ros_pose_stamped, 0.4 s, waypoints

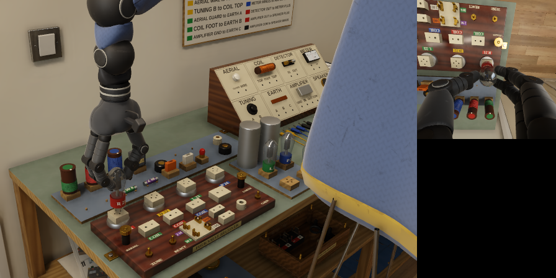R 589 206 147, -1 3 -100, -1 100 3, 28, tips 0 -25 176, 15 26 178, -15 24 177. Base. Camera -166 665 670, 65 -62 -44, -68 -73 4
pose: {position: {x: 0.5893, y: 0.2063, z: 0.1465}, orientation: {x: 0.003, y: -1.000, z: -0.016, w: 0.003}}
gripper: {position: 0.0276}
thumb: {thumb_x: 0.0000, thumb_y: -0.0253, thumb_z: 0.1756}
index: {index_x: 0.0152, index_y: 0.0256, index_z: 0.1777}
middle: {middle_x: -0.0152, middle_y: 0.0241, middle_z: 0.1775}
base: {forward: 0.0000, left: 0.0000, turn_left: 0.000}

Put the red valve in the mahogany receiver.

pose: {position: {x: 0.5895, y: 0.2067, z: 0.1372}, orientation: {x: 0.003, y: -1.000, z: -0.016, w: 0.002}}
gripper: {position: 0.0128}
thumb: {thumb_x: 0.0000, thumb_y: 0.0103, thumb_z: 0.1581}
index: {index_x: 0.0152, index_y: -0.0054, index_z: 0.1647}
middle: {middle_x: -0.0152, middle_y: -0.0044, middle_z: 0.1656}
